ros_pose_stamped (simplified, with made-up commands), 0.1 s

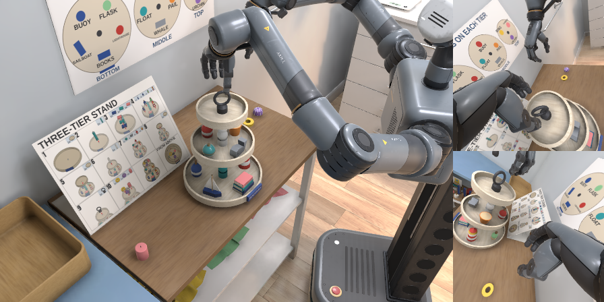R 600 -129 304, 0 0 -100, 77 64 0, 42, tips 17 18 124, 26 76 125, 6 76 125, -13 40 67. L 599 123 373, 0 0 -100, -48 88 -1, 58, tips 17 -9 124, 27 -83 124, 6 -84 124, -16 -84 121. Base. Camera 393 1017 970, 16 -72 -68, -98 -21 0
right_pose: {position: {x: 0.6001, y: -0.1287, z: 0.3037}, orientation: {x: 0.422, y: 0.906, z: -0.002, w: 0.002}}
right_gripper: {position: 0.0417}
right_thumb: {thumb_x: 0.0169, thumb_y: 0.0178, thumb_z: 0.1239}
right_index: {index_x: 0.0262, index_y: 0.0760, index_z: 0.1246}
right_middle: {middle_x: 0.0056, middle_y: 0.0759, middle_z: 0.1249}
right_ring: {ring_x: -0.0131, ring_y: 0.0401, ring_z: 0.0667}
left_pose: {position: {x: 0.5993, y: 0.1226, z: 0.3735}, orientation: {x: -0.247, y: 0.969, z: -0.003, w: 0.001}}
left_gripper: {position: 0.0581}
left_thumb: {thumb_x: 0.0168, thumb_y: -0.0090, thumb_z: 0.1236}
left_index: {index_x: 0.0269, index_y: -0.0832, index_z: 0.1244}
left_middle: {middle_x: 0.0056, middle_y: -0.0841, middle_z: 0.1245}
left_ring: {ring_x: -0.0159, ring_y: -0.0837, ring_z: 0.1209}
base: {forward: 0.0000, left: 0.0000, turn_left: 0.000}

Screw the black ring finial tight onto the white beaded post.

right_pose: {position: {x: 0.6002, y: -0.1286, z: 0.3037}, orientation: {x: 0.422, y: 0.906, z: -0.002, w: 0.002}}
right_gripper: {position: 0.0420}
right_thumb: {thumb_x: 0.0170, thumb_y: 0.0175, thumb_z: 0.1239}
right_index: {index_x: 0.0262, index_y: 0.0760, index_z: 0.1245}
right_middle: {middle_x: 0.0056, middle_y: 0.0766, middle_z: 0.1248}
right_ring: {ring_x: -0.0131, ring_y: 0.0401, ring_z: 0.0668}
left_pose: {position: {x: 0.5993, y: 0.1235, z: 0.3731}, orientation: {x: -0.247, y: 0.969, z: -0.003, w: 0.001}}
left_gripper: {position: 0.0537}
left_thumb: {thumb_x: 0.0168, thumb_y: -0.0131, thumb_z: 0.1236}
left_index: {index_x: 0.0269, index_y: -0.0802, index_z: 0.1244}
left_middle: {middle_x: 0.0056, middle_y: -0.0821, middle_z: 0.1245}
left_ring: {ring_x: -0.0159, ring_y: -0.0817, ring_z: 0.1209}
base: {forward: -0.0001, left: 0.0000, turn_left: 0.000}
